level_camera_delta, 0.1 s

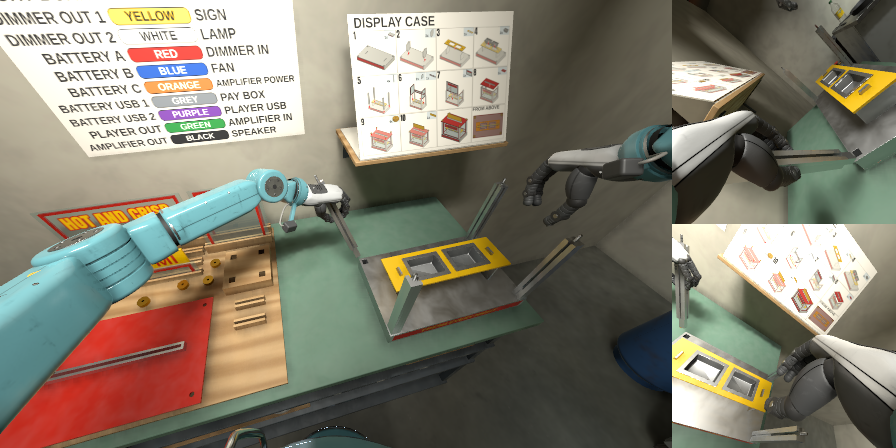R 361 277 319, 0 100 0, 0 0 100, 36, tips 15 21 124, 21 72 125, 4 72 126. L 2 443 480, 24 94 23, -87 32 -38, 19, tips 15 -30 125, 22 -64 126, 4 -64 125. Base. Head 0 45. Camera 648, 0 70 71, 100 0 0

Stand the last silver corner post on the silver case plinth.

R500500500t500500500i500499500m500500500 L519504497503507497485t502479493i499512496m500507497 B500500500 E501500
